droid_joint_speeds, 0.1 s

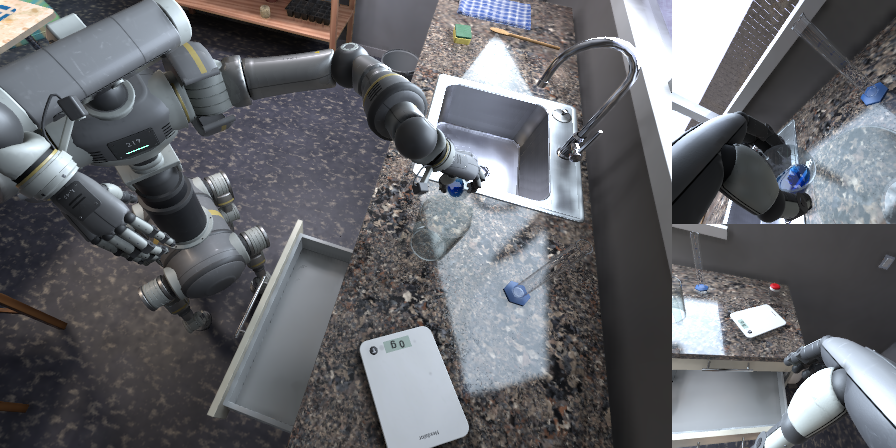R joints 133 43 -70 120 -81 85 -95, 486 -32 627, -14 36 -92, 99 13 -10, 81, tips 13 -10 103, 18 89 104, 3 90 105, -11 90 102, -24 88 86. L joints 124 68 -95 89 46 -91 63, 654 526 494, -1 29 -96, -63 -75 -21, 40, tips 14 -13 104, 17 -65 105, 4 -66 105, -10 -62 102, -23 -61 91. Torso joints 198. Camera 852 15 1070, -40 35 -85, 58 81 6

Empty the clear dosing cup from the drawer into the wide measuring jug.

[-0.45, 0.56, -0.29, 0.37, -0.20, -0.81, -0.04, 0.00, 0.000, 0.000, 0.000, 0.000, 0.000, 0.000, 0.000, 0.000, 0.000, 0.000, 0.000, 0.000, 0.000, 0.000, 0.000, 0.06, -0.24, -0.18, -0.08, -0.28, -0.35, -0.30, 0.69, -0.015, -0.001, -0.001, 0.000, 0.000, 0.000, 0.000, 0.000, 0.000, 0.006, 0.010, 0.005, 0.000, 0.000, 0.000, -0.015]
